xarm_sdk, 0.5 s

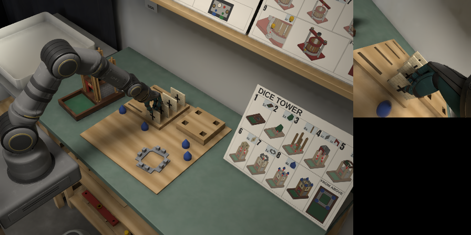R 551 -33 77, 0 0 -100, 100 5 0, 2, tips 13 32 104, 17 46 103, 3 46 102. Base. Camera -201 -939 1119, 51 53 -68, 71 -70 0
arm.set_servo_cartesian([551.3, -32.7, 77.4, -180.0, 0.0, 92.9])
arm.set_gripper_position(22)
arm.move_thumb(12.6, 31.6, 104.2)
arm.move_index(17.3, 46.3, 103.0)
arm.move_middle(3.3, 46.3, 101.7)
base.move(0.0, 0.0, 0.0)

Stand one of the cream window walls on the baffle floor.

arm.set_servo_cartesian([552.0, -33.1, 98.6, -180.0, 0.0, 92.9])
arm.set_gripper_position(5)
arm.move_thumb(13.6, 38.3, 102.0)
arm.move_index(17.6, 41.5, 101.2)
arm.move_middle(3.5, 42.9, 100.0)
base.move(0.0, -0.2, 0.0)
